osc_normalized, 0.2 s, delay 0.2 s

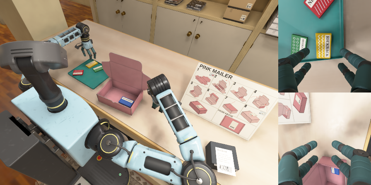R 393 -269 1110, 42 0 -91, -91 0 -42, 29, tips 18 -23 131, 19 23 131, -19 23 131, -19 -23 131. L 561 454 989, -1 0 -100, 15 99 0, 62, tips 18 39 131, 19 -39 131, -19 -39 131, -19 39 131. Base. Camera -55 -415 1701, 55 36 -75, 56 -83 2

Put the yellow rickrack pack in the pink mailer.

[0.000, 0.000, 0.000, 0.000, 0.000, 0.000, 0.46, 0.000, 0.000, 0.000, 0.000, 0.000, 0.000, 0.000, 0.000, 0.000, 0.000, 0.000, 0.000, -0.005, -0.012, -0.136, -0.011, -0.007, -0.014, -0.11, 0.000, 0.000, 0.000, 0.000, 0.000, 0.000, 0.000, 0.000, 0.000, 0.000, 0.000, 0.000, 0.000, 0.000, 0.000]
